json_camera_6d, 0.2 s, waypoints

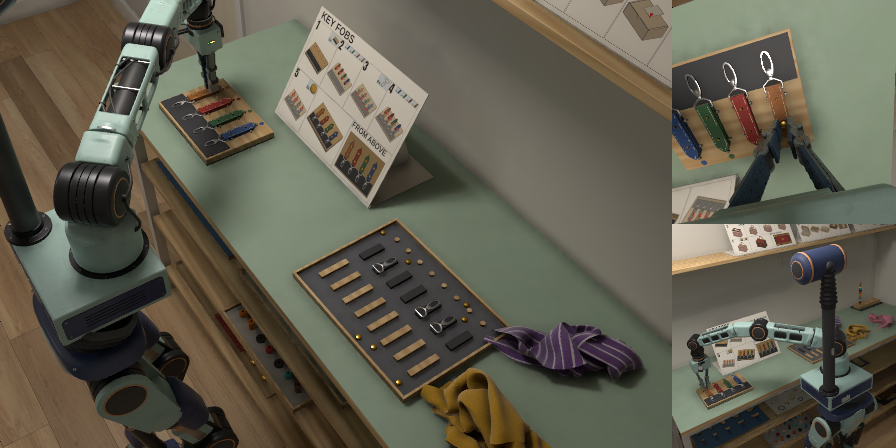R -324 -366 2161, 3 68 73, -55 -60 58, 12. Base. Camera 2211, 0 -69 -72
{"arm": {"position": [-0.324, -0.366, 2.161], "rotation": [-0.832, 0.422, -0.359, -0.554, -0.600, 0.578], "gripper": 0.012}, "base": [0.000, 0.000, 0.000]}

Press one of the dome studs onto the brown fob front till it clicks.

{"arm": {"position": [-0.324, -0.366, 2.161], "rotation": [-0.832, 0.422, -0.359, -0.554, -0.600, 0.578], "gripper": 0.007}, "base": [0.000, 0.000, 0.000]}
